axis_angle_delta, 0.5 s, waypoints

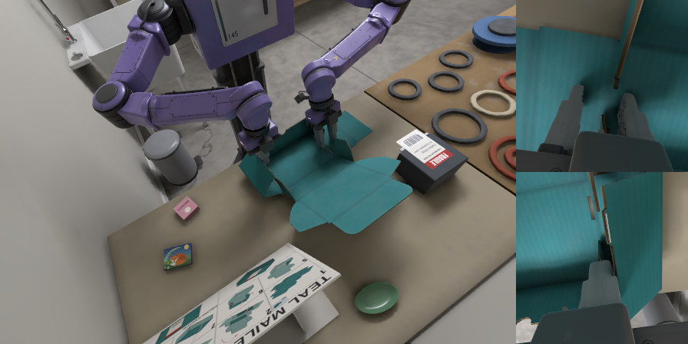R 480 -159 82, 0 0 -100, 12 -99 0, 0. L 480 62 20, 27 3 -96, 8 -100 0, 37. Base. Camera 890 -286 653, -55 13 -83, 45 88 -15

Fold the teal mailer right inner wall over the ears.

right position: -0.1 -0.1 -0.4; rotation: 0.55 0.80 0.24 0.1; gripper: 0.0
left position: 5.7 0.0 2.4; rotation: -0.10 0.99 0.07 29.5
base: 0.0 0.0 0.0
